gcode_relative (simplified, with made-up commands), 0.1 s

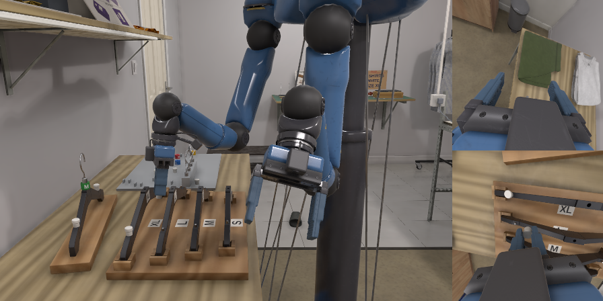R 490 86 173, 16 11 -98, 1 -99 -11, 19. L 335 539 258, 40 51 -77, 91 -31 27, 94. Base. Camera 562 1052 528, -25 -93 -25, -96 26 -2

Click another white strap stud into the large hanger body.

T1 G91 G1 X1.7 Y13.6 Z-8.0 A-1.8 B2.5 C-0.1 S0.0
